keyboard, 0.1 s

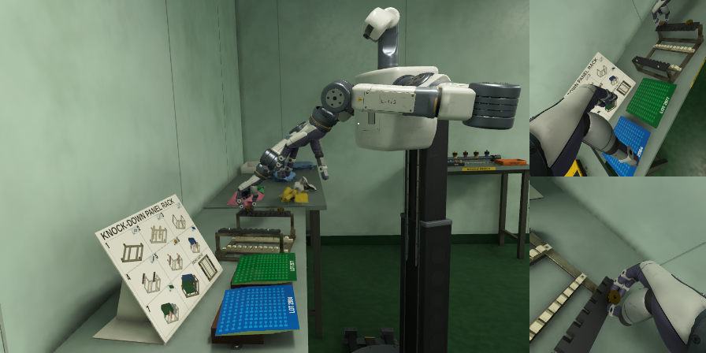R -87 384 1568, 1 100 -1, -100 1 8, 18, tips 15 31 124, 23 65 125, 6 62 124, -10 43 56, -22 42 51. L 98 161 995, 0 100 0, 81 0 -59, 96, tips 15 12 123, 21 -106 124, 4 -106 125, -13 -107 122, -28 -104 102. Base. Camera 1336, -1 16 99, 100 5 0

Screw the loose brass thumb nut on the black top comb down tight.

R> e12 x15
